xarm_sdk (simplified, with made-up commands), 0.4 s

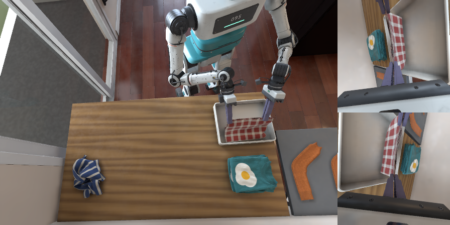R 513 -130 925, 70 -10 -70, 68 -21 70, 4. L 570 49 925, 63 -33 -70, -67 21 -71, 4. Base. Camera 656 -465 1899, -30 5 -95, 36 93 -7
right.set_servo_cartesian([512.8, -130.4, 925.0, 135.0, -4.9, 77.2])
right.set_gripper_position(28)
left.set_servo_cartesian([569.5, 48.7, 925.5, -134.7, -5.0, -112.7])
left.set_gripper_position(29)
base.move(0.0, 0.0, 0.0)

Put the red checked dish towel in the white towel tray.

right.set_servo_cartesian([482.1, -120.6, 890.2, 139.6, -5.0, 76.8])
right.set_gripper_position(30)
left.set_servo_cartesian([538.7, 57.6, 890.4, -139.5, -5.3, -112.5])
left.set_gripper_position(30)
base.move(-0.1, 0.0, 0.0)
